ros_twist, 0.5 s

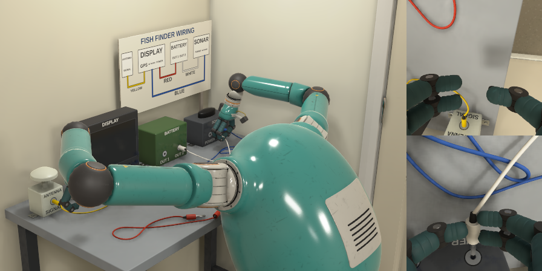R 564 -450 37, 23 11 -97, -6 99 10, 9, tips 0 -15 129, 12 11 131, -12 11 131. L 448 330 99, 19 -18 -96, 2 98 -18, 25, tips 0 21 130, 12 -21 131, -12 -20 130. Base. Camera -749 1293 869, 59 -73 -35, -78 -63 1

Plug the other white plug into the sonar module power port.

right_twist: {linear: {x: 0.012, y: -0.002, z: 0.000}, angular: {x: 0.00, y: 0.00, z: 0.00}}
right_gripper: {position: 0.000}
right_thumb: {thumb_x: 0.000, thumb_y: 0.000, thumb_z: 0.000}
right_index: {index_x: 0.000, index_y: 0.000, index_z: 0.000}
right_middle: {middle_x: 0.000, middle_y: 0.000, middle_z: 0.000}
left_twist: {linear: {x: 0.000, y: 0.000, z: 0.000}, angular: {x: 0.00, y: 0.00, z: 0.00}}
left_gripper: {position: 0.025}
left_thumb: {thumb_x: 0.000, thumb_y: 0.000, thumb_z: 0.000}
left_index: {index_x: 0.000, index_y: 0.000, index_z: 0.000}
left_middle: {middle_x: 0.000, middle_y: 0.000, middle_z: 0.000}
cmd_vel: {linear: {x: 0.000, y: 0.000}, angular: {z: 0.000}}
